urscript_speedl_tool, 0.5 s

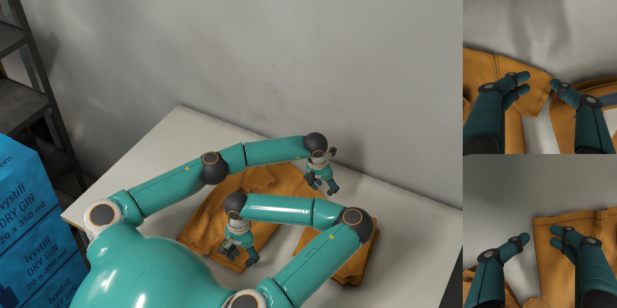R -34 1281 884, 0 100 -1, -80 1 60, 32, tips 0 -25 145, 12 24 146, -12 24 146. L 232 1262 1129, 19 97 16, 71 -2 -70, 31, tips 0 25 145, 12 -23 146, -12 -23 146. Camera 1327, -3 70 72, 100 5 0

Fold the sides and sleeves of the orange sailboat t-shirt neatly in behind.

speedl(in_tool([0.000, -0.002, 0.026, -0.02, -0.01, -0.02]), a=5) # right
rq_move(190) # right
set_thumb([0.000, 0.000, 0.000]) # right
set_index([0.000, 0.000, 0.000]) # right
set_middle([0.000, 0.000, 0.000]) # right
speedl(in_tool([-0.014, -0.003, 0.046, 0.11, -0.02, -0.04]), a=5) # left
rq_move(192) # left
set_thumb([0.000, 0.000, 0.000]) # left
set_index([0.000, 0.000, 0.000]) # left
set_middle([0.000, 0.000, 0.000]) # left
